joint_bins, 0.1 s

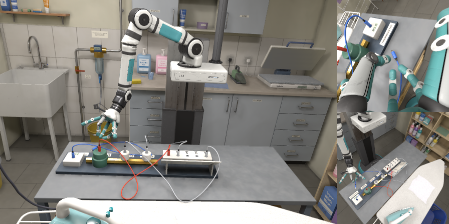R joints 63 59 113 146 40 6, 403 -471 63, 61 -40 -69, -58 37 -73, 26, tips 0 -21 147, 112 -36 129, 12 17 147, -12 17 147, -113 -37 129. Torso joints 892. Base. Camera 1527 -186 706, -91 5 -40, 3 100 6

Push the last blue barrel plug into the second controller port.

128 129 127 129 128 128 41 128 128 128 128 128 128 128 128 128 128 128 128 128 128 128 128 128 128 128
